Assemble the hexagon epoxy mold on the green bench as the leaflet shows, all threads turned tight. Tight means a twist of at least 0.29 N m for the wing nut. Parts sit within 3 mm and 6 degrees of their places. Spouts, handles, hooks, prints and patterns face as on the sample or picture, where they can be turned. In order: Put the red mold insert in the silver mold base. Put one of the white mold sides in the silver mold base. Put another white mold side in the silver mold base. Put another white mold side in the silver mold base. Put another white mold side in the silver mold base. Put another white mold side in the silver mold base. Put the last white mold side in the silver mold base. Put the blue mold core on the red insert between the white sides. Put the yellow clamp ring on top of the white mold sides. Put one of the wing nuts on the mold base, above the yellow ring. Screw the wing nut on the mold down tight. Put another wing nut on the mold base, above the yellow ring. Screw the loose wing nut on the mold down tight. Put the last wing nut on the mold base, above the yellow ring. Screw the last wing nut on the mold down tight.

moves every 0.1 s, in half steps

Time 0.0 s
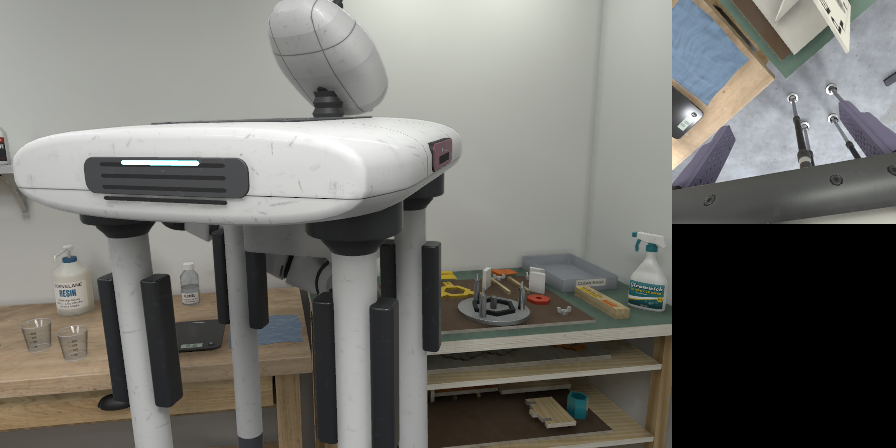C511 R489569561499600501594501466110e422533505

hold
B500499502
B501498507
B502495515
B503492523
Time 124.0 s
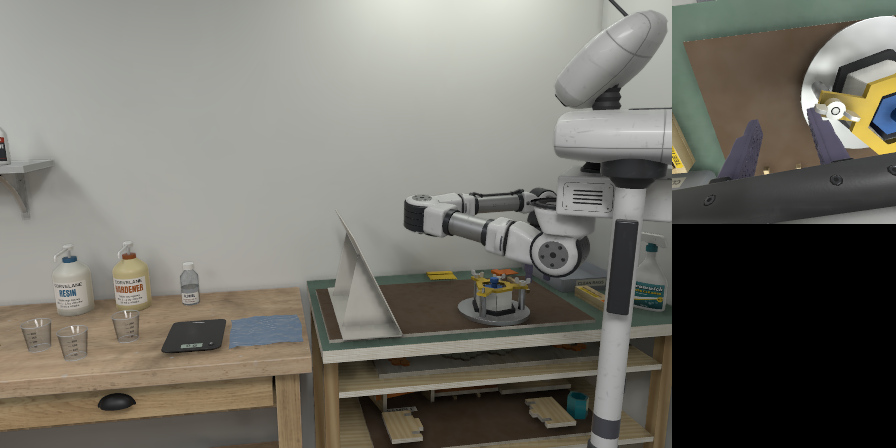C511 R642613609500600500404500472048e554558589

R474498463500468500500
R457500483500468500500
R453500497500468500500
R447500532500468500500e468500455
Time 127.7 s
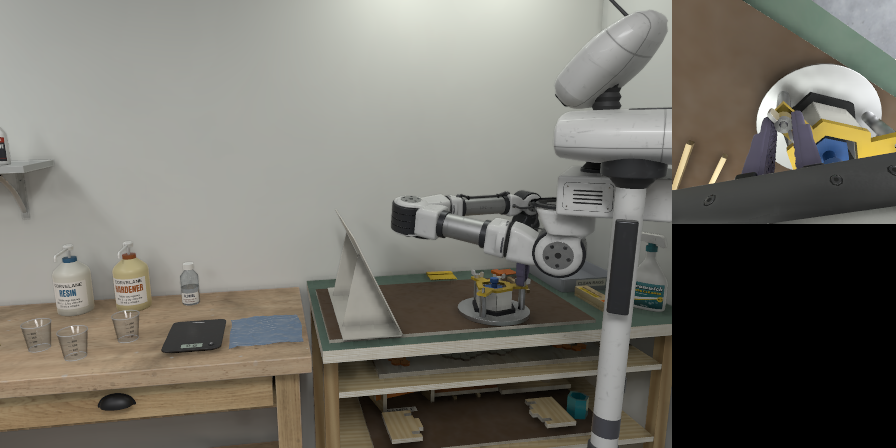C511 R629614607500600501429500430018e544556576

R502500501500612500500
R502500501498590499500
R500500500500550500500
R500500500500520500500
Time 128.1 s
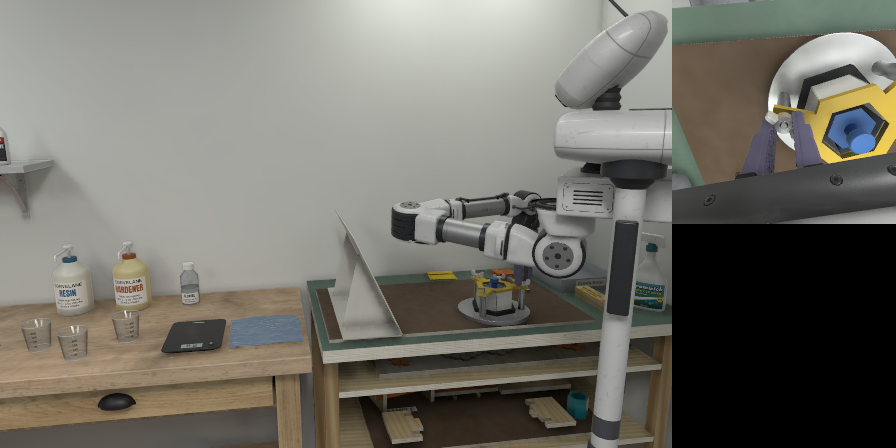C511 R629614607500600501404500471018e544560577

hold
hold
R500500500500504500514
hold
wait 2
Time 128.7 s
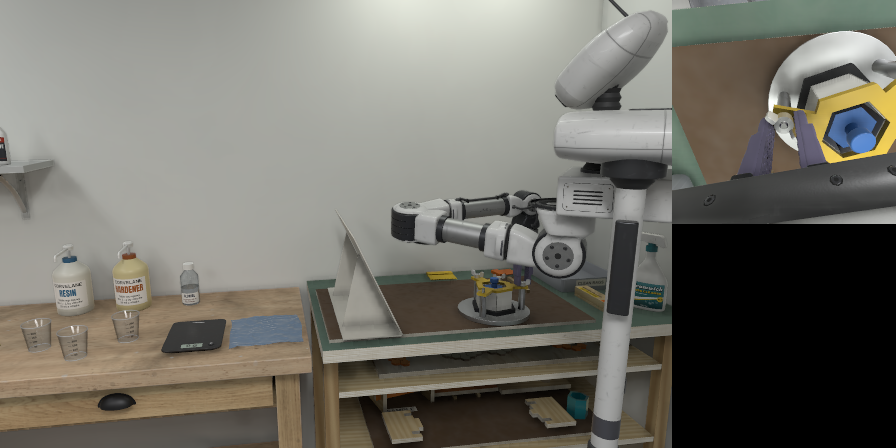C511 R629614607500600501404500472030e544560577

hold
hold
hold
hold
R500486500
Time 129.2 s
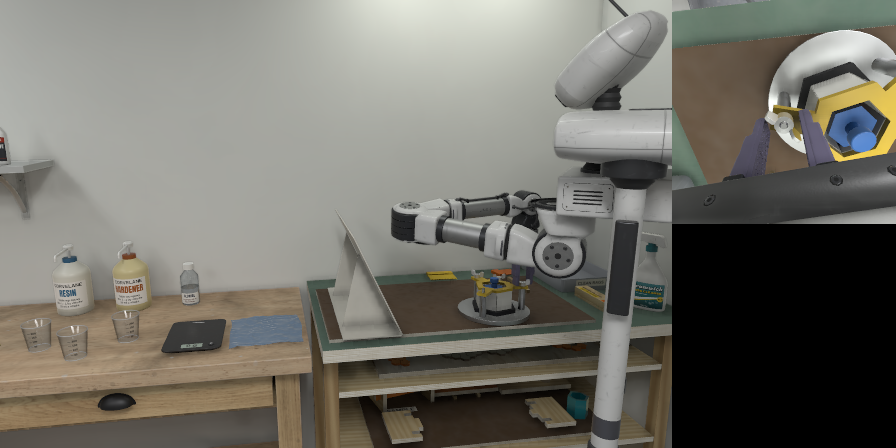C511 R629614607500600501404500473032e544560577

R501470503500500500507
R502456514500496500500e506474505
R502454532500488500500e513472513
R505470567500474500500e523472527
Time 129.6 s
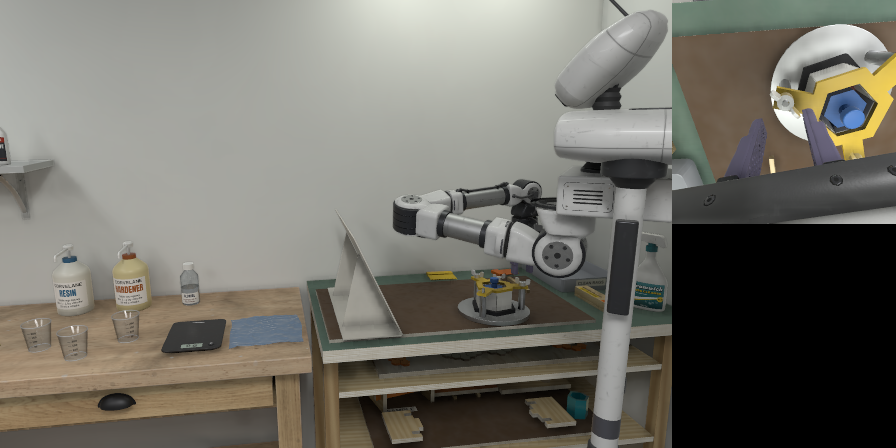C511 R630607610500600501405500470039e545556578

R509494598500462500500e531484542
R512516620500456500500e543498557
R513528627500452500500e548508561
R511538631500452500500e550512561
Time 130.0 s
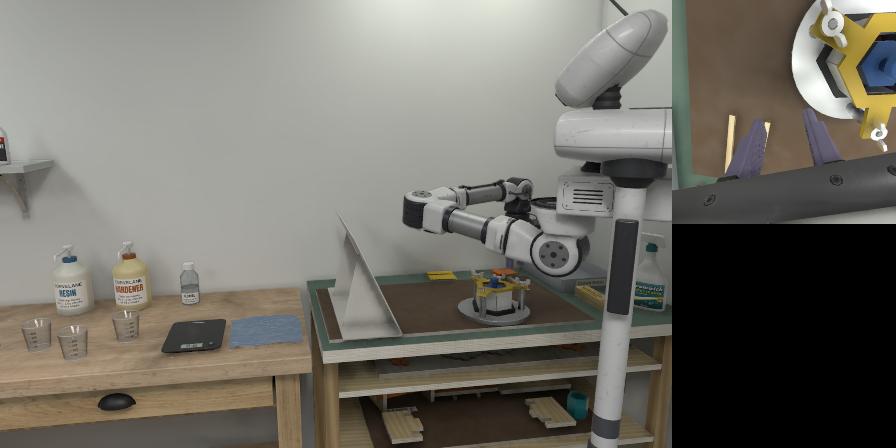C511 R632608635500600500419500441039e553555588

R511544631500450500500e557516561
R512546629502452501500e561522561
R512546629502452501500e565522559
R511546628502452501500e570520557
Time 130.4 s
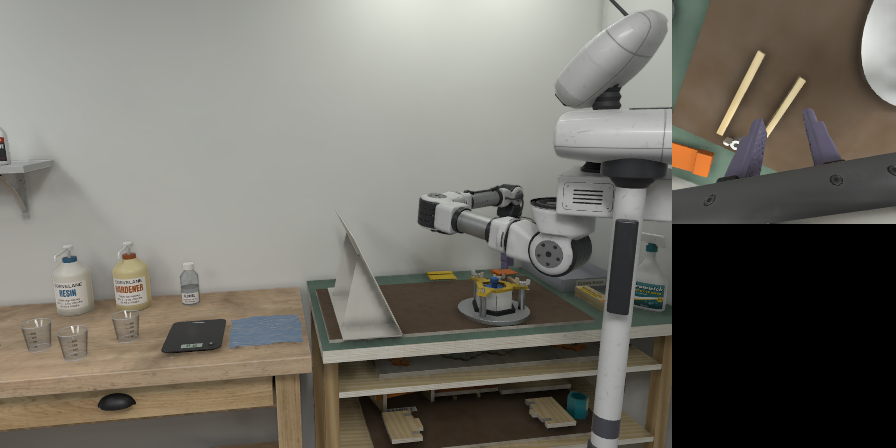C511 R634616658500600500439500420039e565559600

R511546628502452501500
R510546616501456503500
R509546598501462503500
R507540568502472501500
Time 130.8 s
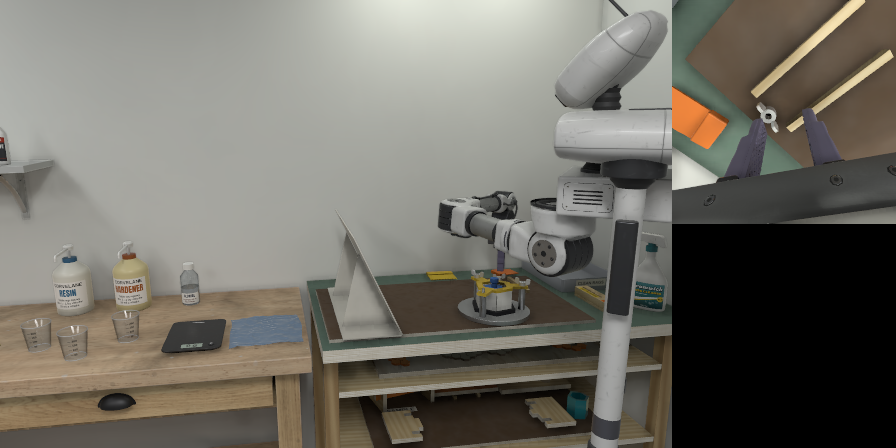C511 R637625683500600499468499405039e581564611

R505532540502484501500
R500518518
R501508507502498501500
hold
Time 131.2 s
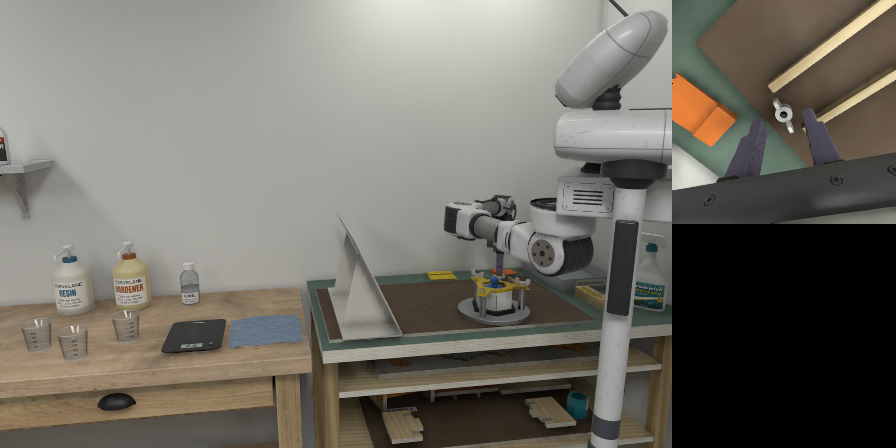C511 R637628687500600500473500404039e585567613

R500500500
hold
R500506500501500498491
R499516502503498499500e496500498
R497526501
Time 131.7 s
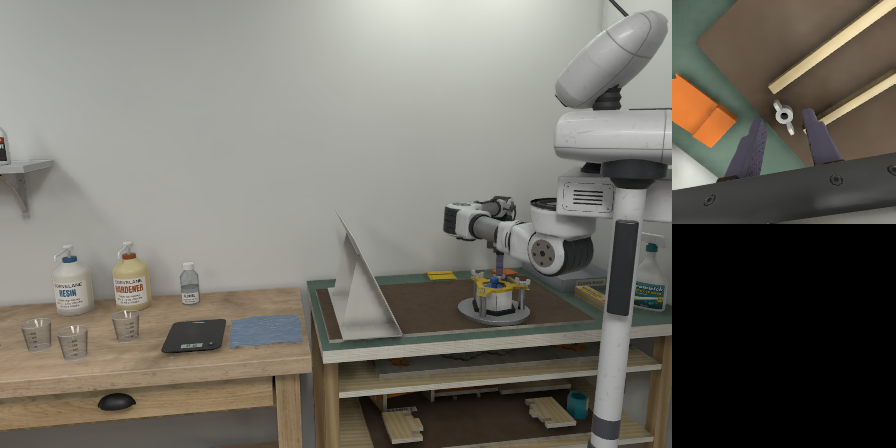C511 R637630687500600501474501404034e585567613

R498530499
R501526498
R500514500
hold
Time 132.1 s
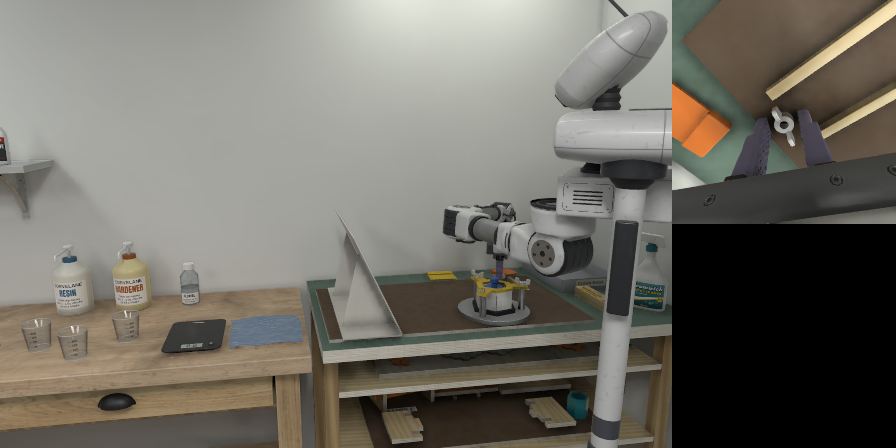C511 R637634687500600501474501403030e585569612

hold
R500500500500500500483
hold
hold
hold
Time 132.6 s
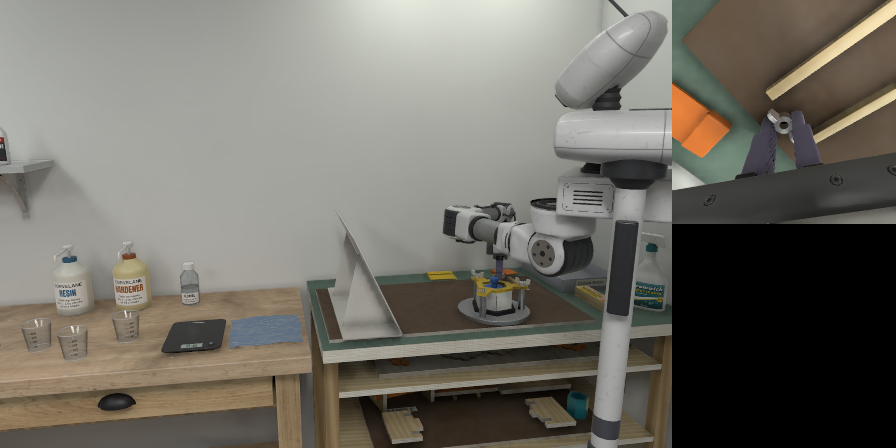C511 R637634687500600501474501403018e585569612

hold
hold
R500500500500500500494
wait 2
R500486500
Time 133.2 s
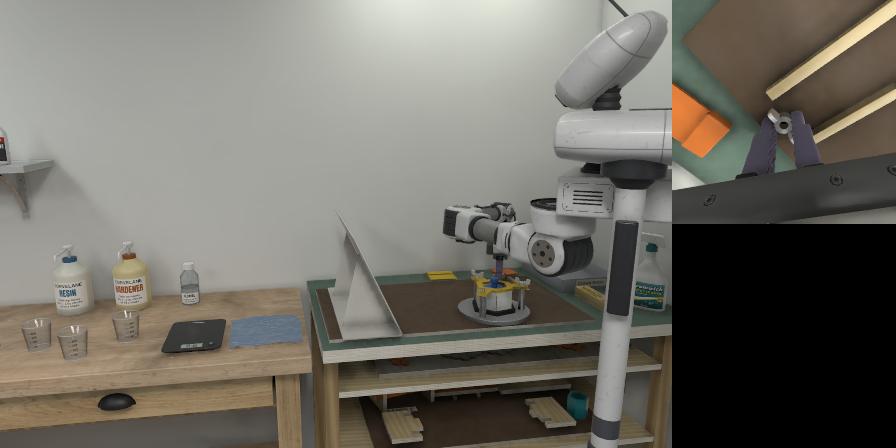C511 R637634687500600501474501403017e585569612

R499472497500498500500
R494458486500486500500
R486456469500470500500
R475454443500446500500e442466469
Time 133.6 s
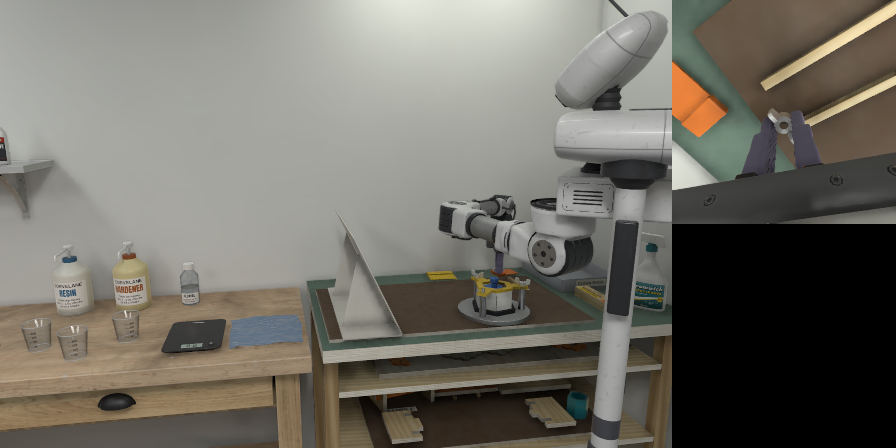C511 R635627683500600501487501401017e581566611

R466456419500426500500e421464452
R457454398500408500500e413458441
R453454388498396499500e408462428
R450452384498392499500e412460421
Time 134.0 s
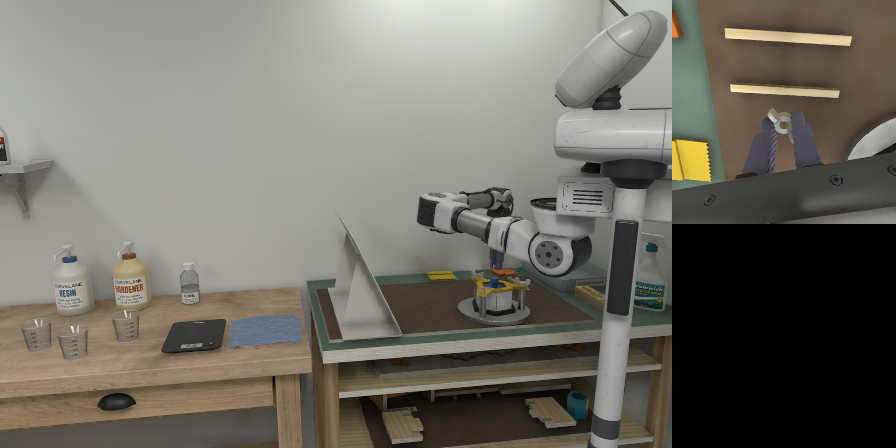C511 R626618662500600502550502413017e565558600

R451452382498392499500e419460415
R451454382498392499500e426456410
R451456382498390499500e435452406
R450460384498390499500e440450397
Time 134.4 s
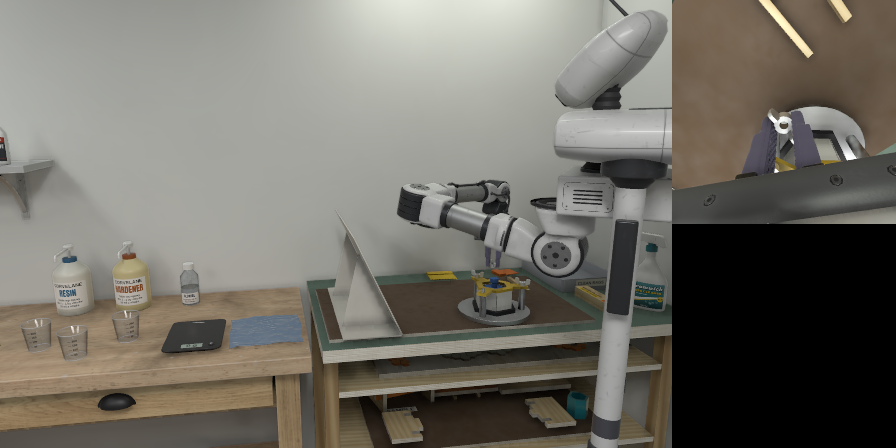C511 R617609639500600502595501470017e550550582

R451466382498390499500e447454391
R451478382498392499500e453458383
R451486382498392499500e461460376
R450494384499392497500e468464366
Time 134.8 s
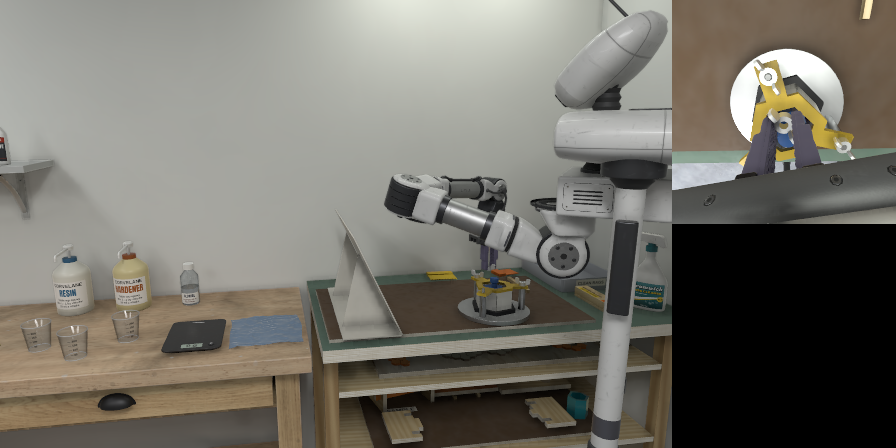C511 R607605615499600501591500542017e540541559

R453500388499394497500e466500370
R458508399498406499500e473516384
R467514417498424499500
R477520446498450499500
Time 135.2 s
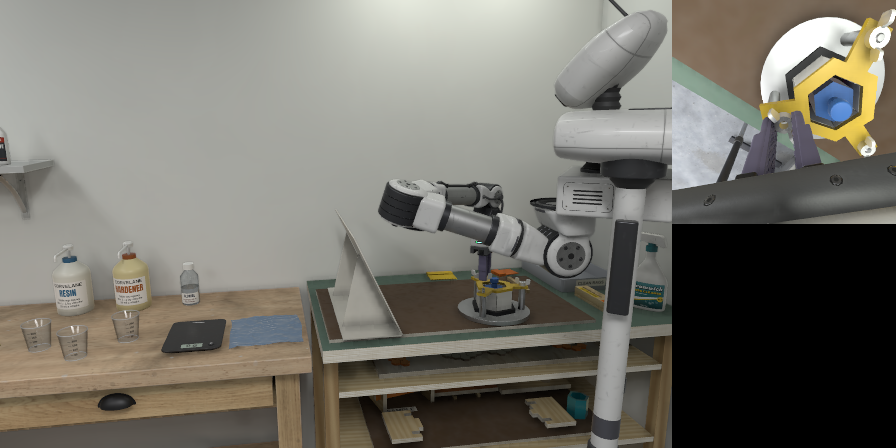C511 R599607597500600501551499586017e535541535

R489522472498474499500
R495516491500490500500
hold
hold
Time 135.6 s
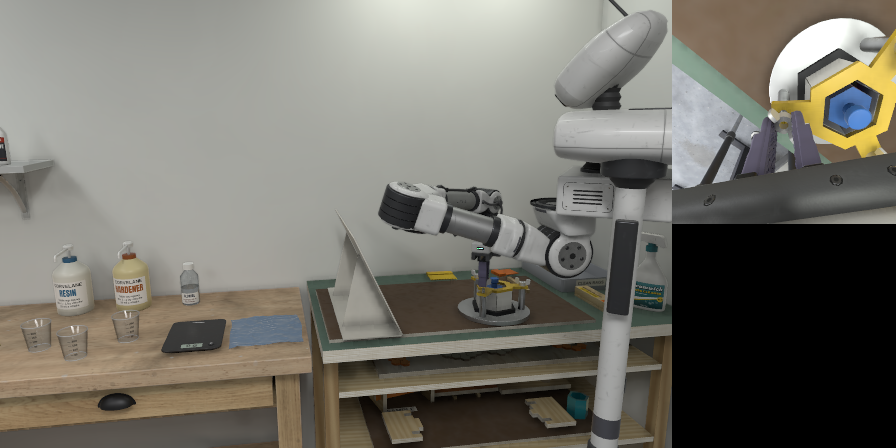C511 R598610595500600501544499590017e535542530

R500500500
hold
R500502500
R501506498
R501508498
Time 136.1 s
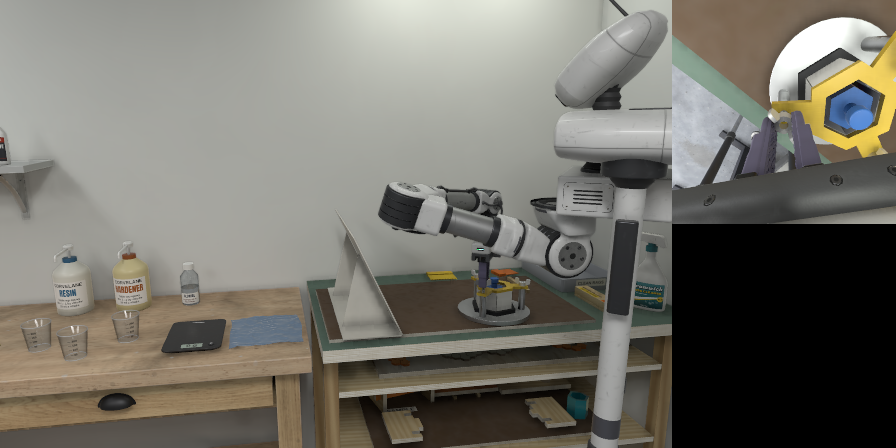C511 R598611594500600501544499590017e535542530

R501510498
hold
hold
hold
R500504500
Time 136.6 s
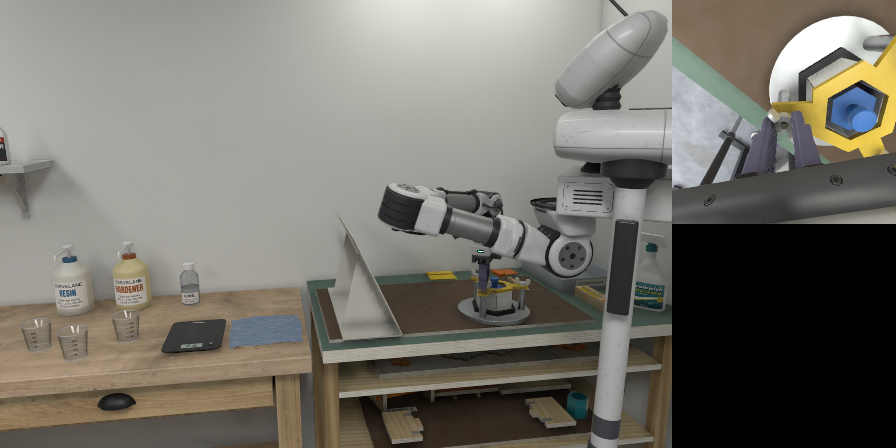C511 R598612594500600501545499590017e534542531

R500508500
R500510500
R500508500500508500500
R500506500497546501500
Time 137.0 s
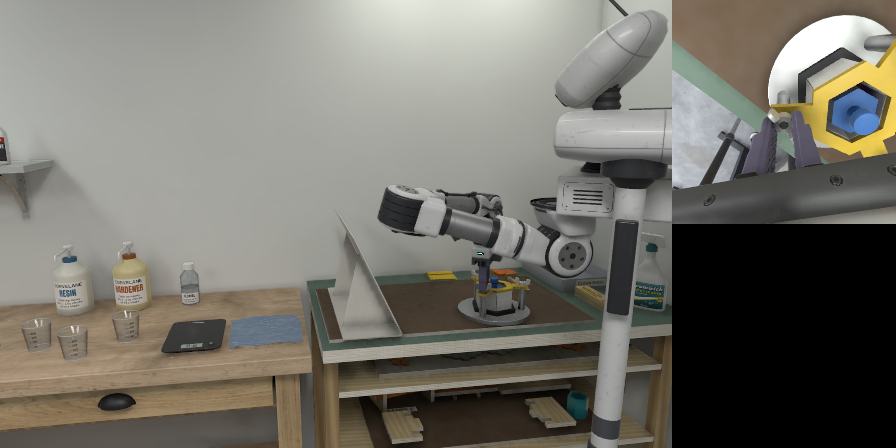C511 R598613594500600501546499589018e534544531

R500502500499588502500e494526508
R500502500500616500500
R500502500500622500500e490536502
R500502500500624500500
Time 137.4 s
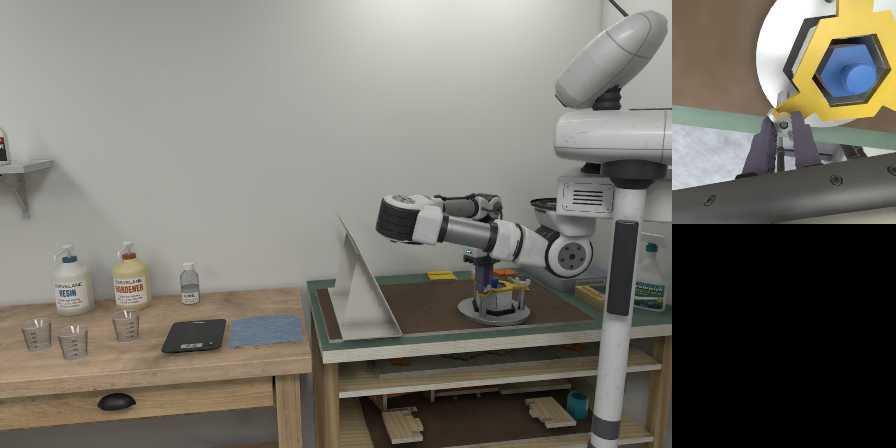C511 R598613594500600501592500540017e533550532

R500502500500624500500e495534506
R500502500500622500500
R502502501500622500500
R503502499500622500500e496532507
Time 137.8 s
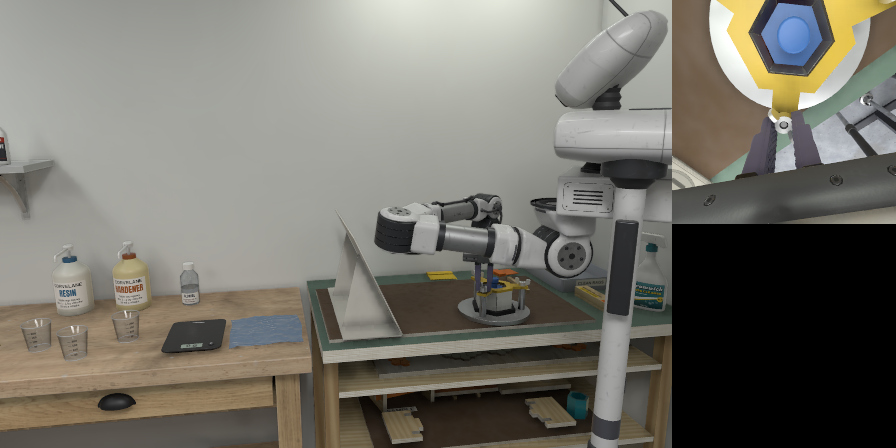C511 R598613594500600501591501458017e531557533

R503502499500614500500
R503502499500576500500
hold
hold
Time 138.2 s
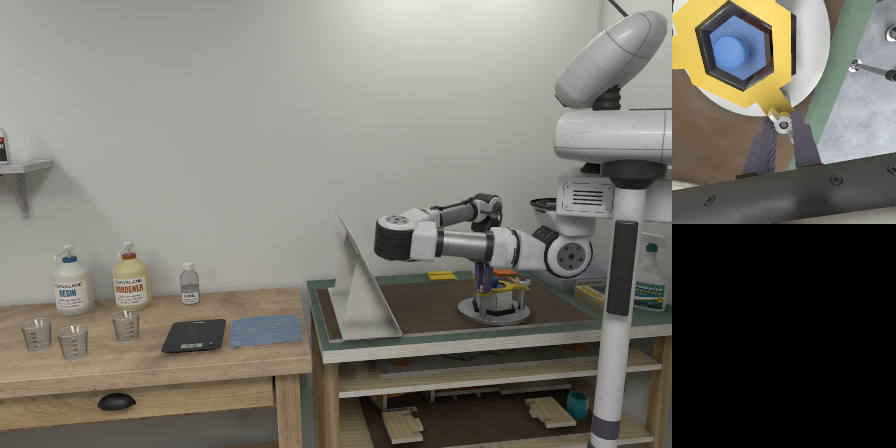C511 R598613594499600501556501417017e531561534

hold
R503502499501500498531
hold
hold
R503502499498500499500
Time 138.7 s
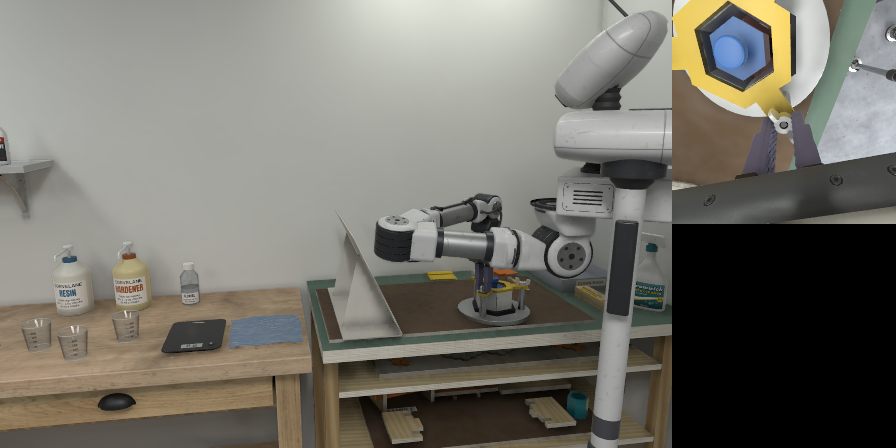C511 R598613594500600501556501417022e531561534

hold
R500500500500500500500
hold
hold
